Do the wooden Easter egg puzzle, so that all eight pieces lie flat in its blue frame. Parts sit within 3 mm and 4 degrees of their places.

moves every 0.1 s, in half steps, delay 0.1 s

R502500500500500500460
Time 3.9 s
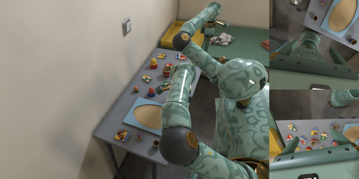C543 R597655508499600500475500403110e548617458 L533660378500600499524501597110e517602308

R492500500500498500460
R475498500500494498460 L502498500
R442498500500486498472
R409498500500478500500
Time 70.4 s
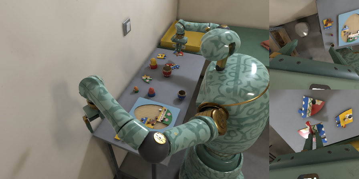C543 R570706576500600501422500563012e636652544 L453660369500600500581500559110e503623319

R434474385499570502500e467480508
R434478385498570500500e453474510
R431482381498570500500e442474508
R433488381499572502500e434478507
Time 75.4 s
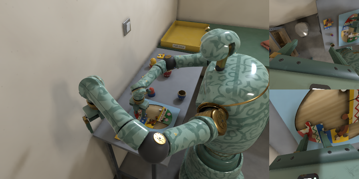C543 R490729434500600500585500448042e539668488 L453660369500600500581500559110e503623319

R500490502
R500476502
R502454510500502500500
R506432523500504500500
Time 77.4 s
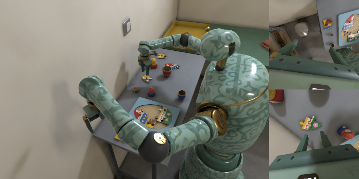C543 R502714521500600500556500417042e573657536 L453660369500600500581500559110e503623319

R503550522
R501534506
R502518500
R502506500
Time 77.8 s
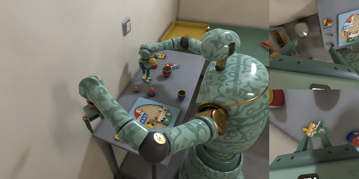C543 R503724526500600500555500416042e574662536 L453660369500600500581500559110e503623319

hold
hold
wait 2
R503512495
R507522494
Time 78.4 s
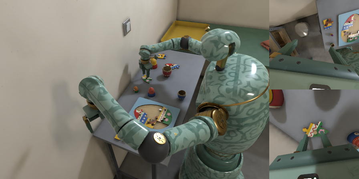C543 R503724526500600501555500416042e575663536 L453660369500600500581500559110e503623319

R505524497
R504518499
R501510498
hold
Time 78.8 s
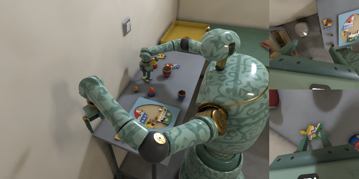C543 R504729525500600500555500416042e575666536 L453660369500600500581500559110e503623319

hold
R500498500498500500460
R500498500498500500460
R502500500500500500462
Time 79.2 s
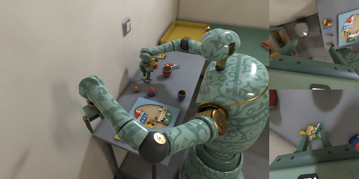C543 R503730525500600500555500416038e575666536 L453660369500600500581500559110e503623319

hold
hold
hold
R500482500
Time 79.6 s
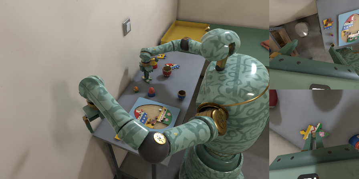C543 R503730525500600500555500416012e575666536 L453660369500600500581500559110e503623319

R501458498
R501424487500498500500
R503402472500492500500
R508398444500482500500
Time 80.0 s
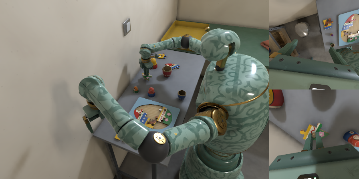C543 R503718523500600500556500417012e575662537 L453660369500600500581500559110e503623319

R513412414500474500500
R514434391500468498500
R514456377498462499500
R516476370498460499500
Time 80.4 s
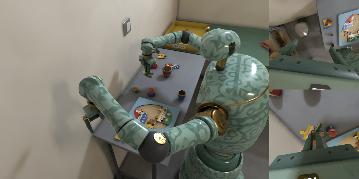C543 R506702505500600501572500430012e573652536 L453660369500600500581500559110e503623319

R518488369500460500500
R517498366500458500500
R517504366498458499500
R518510367498458499500
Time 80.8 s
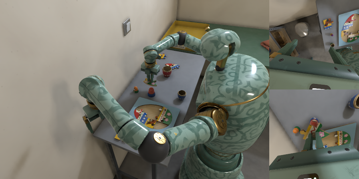C543 R510700477500600501589501455012e564650529 L453660369500600500581500559110e503623319

R518514367498458500500
R518516369498460500500
R518520367500460500500
R518524369500460500500
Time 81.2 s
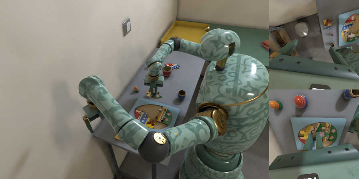C543 R514703450500600500599500483012e551651515 L453660369500600500581500559110e503623319

R517528372498460500500
R516536378498462500500
R514544391498466500500
R512552417498474500500
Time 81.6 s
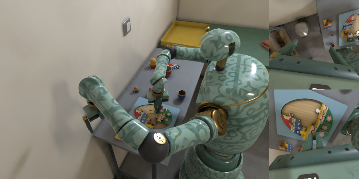C543 R518709423500600501599500512012e540654495 L453660369500600500581500559110e503623319

R507554445498482500500
R503544472
R502530491
R501514498500500502500
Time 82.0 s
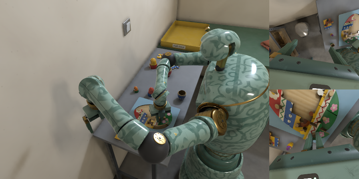C543 R519719413500600500597500523012e537661484 L453660369500600500581500559110e503623319

R500504500
hold
hold
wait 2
R504506501
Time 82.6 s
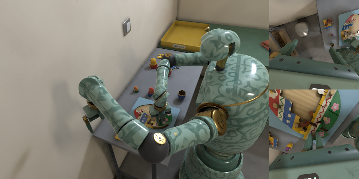C543 R519721413500600500597500523012e537662483 L453660369500600500581500559110e503623319

R505516503500498500500
R505520503
R502520501
R502516500
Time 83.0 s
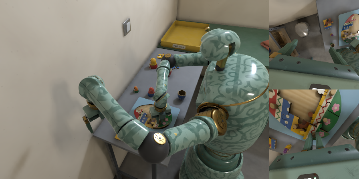C543 R520724413500600500597500523012e538663484 L453660369500600500581500559110e503623319

R502510500
R502508500
R500510500
R500510500
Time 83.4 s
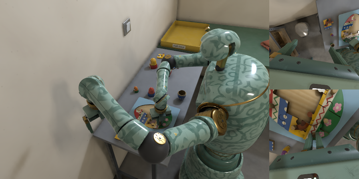C543 R520726413500600500597500524012e538665484 L453660369500600500581500559110e503623319

R502508500
R502504500
hold
hold
R502502500500500500530
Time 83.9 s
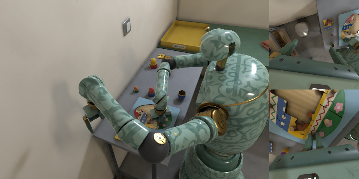C543 R520728413500600500597500523012e538666484 L453660369500600500581500559110e503623319

hold
hold
R500498500
R500490500
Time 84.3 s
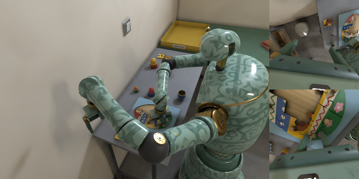C543 R520728413500600500597500523042e538667484 L453660369500600500581500559110e503623319

R500474500
R505458511500502500500
R510448532500506500500
R518450563500510500500
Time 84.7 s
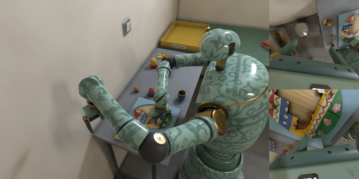C543 R520724414500600500597500523042e538664485 L453660369500600500581500559110e503623319

R526456594500516498500
R531464614500520498500
R534472619500520500500
R535476621500520500500
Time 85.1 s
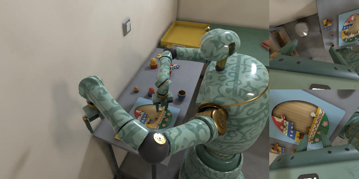C543 R525714432500600500599500512042e544658503 L453660369500600500581500559110e503623319

R535478623501522498500
R536482625501522498500
R534484624502520500500
R534484625502520500500
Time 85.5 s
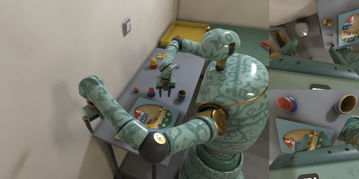C543 R531710458500600499600500497042e560656526 L453660369500600500581500559110e503623319

R536486625501520498500
R536488625500522498500
R536488625500522500500
R536490627502522500500
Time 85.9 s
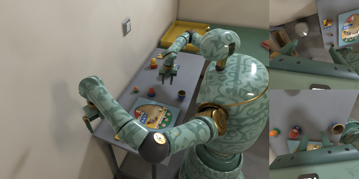C543 R538707484500600499598500482042e584653541 L453660369500600500581500559110e503623319

R536492625502522500500
R534496625501522498500
R534498625501520498500
R536502627502520500500
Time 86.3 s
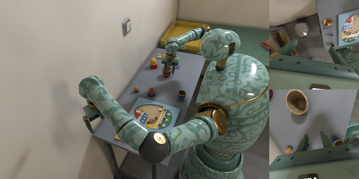C543 R545705510500600499594500467042e608653547 L453660369500600500581500559110e503623319

R536506627502522500500
R536512625502522500500
R535520623502522500500
R534534619502520500500
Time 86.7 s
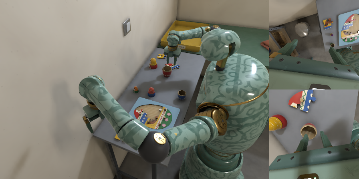C543 R552706536500600499588500453042e624653547 L453660369500600500581500559110e503623319

R532548608502518500500
R526558586502514500500
R518564555502508500500
R510558531502504500500
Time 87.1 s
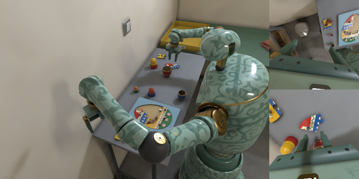C543 R558715558499600499581500442042e630655546 L453660369500600500581500559110e503623319

R503540512
R501522504
R502508500502500500500
R502502500
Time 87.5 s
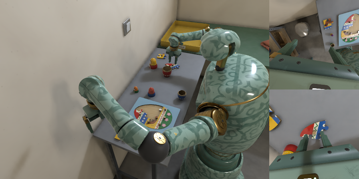C543 R559724562500600499580500440042e629657546 L453660369500600500581500559110e503623319

hold
hold
hold
R500512500
R500524500
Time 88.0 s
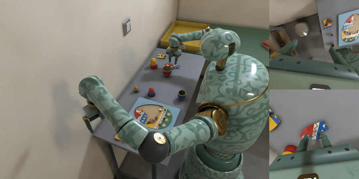C543 R559725562500600500580500440042e629657546 L453660369500600500581500559110e503623319

R500524500
R502516500
R502508500
hold
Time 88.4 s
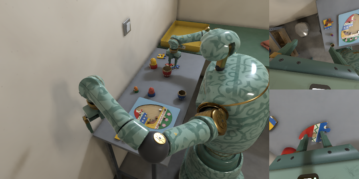C543 R558729562500600500580500440042e628658546 L453660369500600500581500559110e503623319

hold
R500500500500500500460
R502500500500500500460
R502498500500500500466
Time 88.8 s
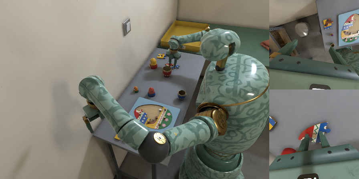C543 R559730562500600500580500440019e628659546 L453660369500600500581500559110e503623319

hold
hold
hold
R500482500
R500462498
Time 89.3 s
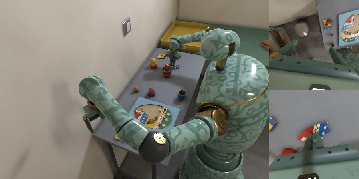C543 R559730562500600500580500440012e628659546 L453660369500600500581500559110e503623319

R498430492
R494402483500498500500e504472501
R480392464500494500500e492470502
R466400440500492500500e476478504
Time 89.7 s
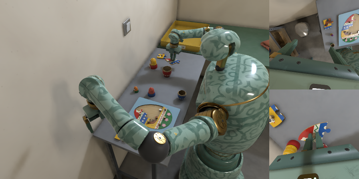C543 R558713560500600500581501441012e630655546 L453660369500600500581500559110e503623319

R454430417498488499500
R445458398498484499500
R438480388500482500500
R438494386500482500500
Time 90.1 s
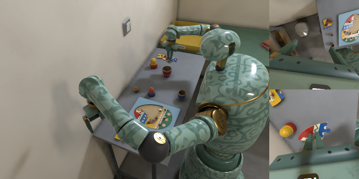C543 R549701545500600500585500448012e622652547 L453660369500600500581500559110e503623319

R438502386498482500500
R437502384498482500500
R437502384498482500500e401494486
R438500386498482500500
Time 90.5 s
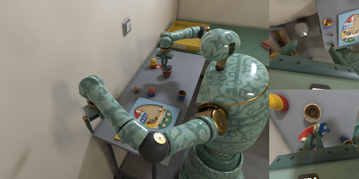C543 R535700518501600501592500461012e604651547 L453660369500600500581500559110e503623319

R438500386499482502500
R438502386499482502500
R438502386498484500500
R437502384498484500500
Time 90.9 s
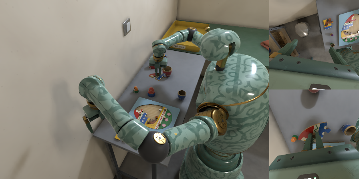C543 R522701494500600500596500473012e582650540 L453660369500600500581500559110e503623319

R437502384498482500500
R437502384500482502500
R438508388500482502500
R439518392499482502500
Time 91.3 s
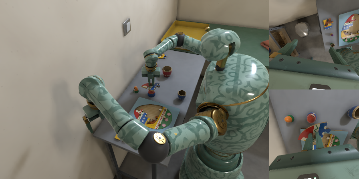C543 R509701470501600501599499485012e560650526 L453660369500600500581500559110e503623319

R446542402499484502500
R457564422500488502500
R473576451
R485570475499496502500
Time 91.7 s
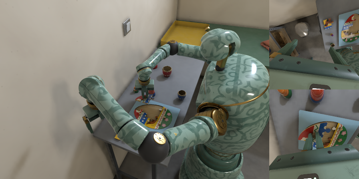C543 R499711451501600501600499496012e546655508 L453660369500600500581500559110e503623319

R496552491
R500532498
R502514500500500500500
hold
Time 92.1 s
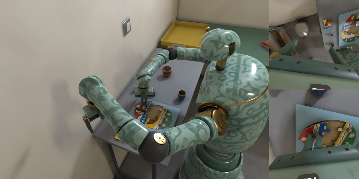C543 R498721449500600500600500497012e545662505 L453660369500600500581500559110e503623319

R500500500
hold
hold
hold
R502508500
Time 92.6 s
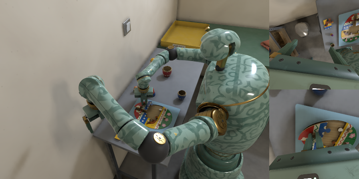C543 R498721449500600500600500497012e545662505 L453660369500600500581500559110e503623319

R501516498
R501518498
R501516498
R502514500
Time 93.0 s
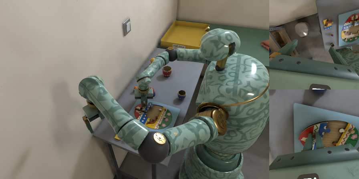C543 R498724449500600500600500497012e545664504 L453660369500600500581500559110e503623319

R502512500
R500510500
R500510500
R502510500
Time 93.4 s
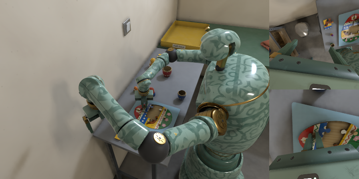C543 R498727449500600500600500497012e545666504 L453660369500600500581500559110e503623319

R502508500
hold
hold
hold
R500502500500500500530
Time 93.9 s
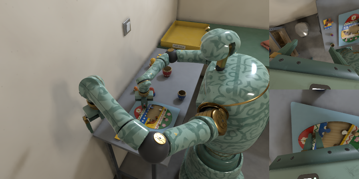C543 R498728449500600500600500497012e545667504 L453660369500600500581500559110e503623319

hold
hold
hold
R502488500
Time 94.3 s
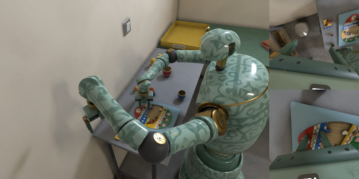C543 R498729449500600500600500497042e545667504 L453660369500600500581500559110e503623319

R502472500
R503444505
R510414514
R524408537
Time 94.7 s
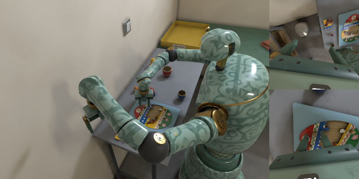C543 R498723449500600500600500497042e545663505 L453660369500600500581500559110e503623319

R543430565
R558454589
R563474602
R560488596
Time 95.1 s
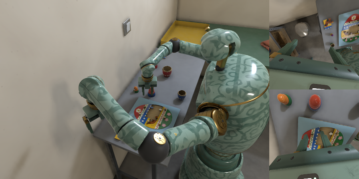C543 R504709459500600500600500497042e553654518 L453660369500600500581500559110e503623319

R551494580
R540496558
R526496539
R514498521
